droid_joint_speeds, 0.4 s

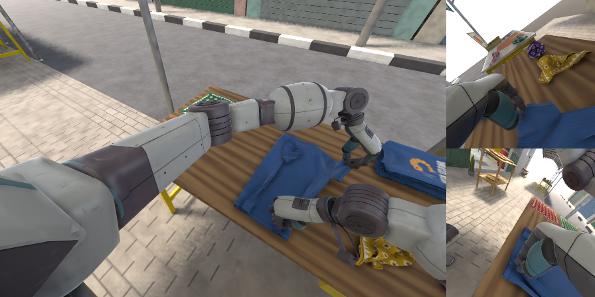R joints 103 50 -106 129 71 -39 -6, 457 -24 837, 0 0 -100, 6 100 0, 0, tips 16 48 153, 26 58 153, 6 65 155. L joints 94 10 -72 66 91 -66 -48, 790 -174 886, 1 -1 -100, 6 100 0, 0, tips 23 -53 151, 31 -71 155, 6 -64 152. Torso joints 460. Base. Head 30 48. Camera 195 40 1416, 58 34 -74, 50 -87 0

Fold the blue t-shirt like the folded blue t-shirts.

[0.00, 0.00, 0.00, 0.00, 0.00, 0.00, 0.00, 1.00, 0.000, 0.000, 0.000, 0.000, 0.000, 0.000, 0.000, 0.000, 0.000, -0.02, 0.20, 0.07, 0.16, 0.03, -0.09, -0.04, 1.00, 0.000, 0.000, 0.000, 0.000, 0.000, 0.000, 0.000, 0.000, 0.000, 0.000, 0.000, 0.000, 0.000, 0.00, 0.00]
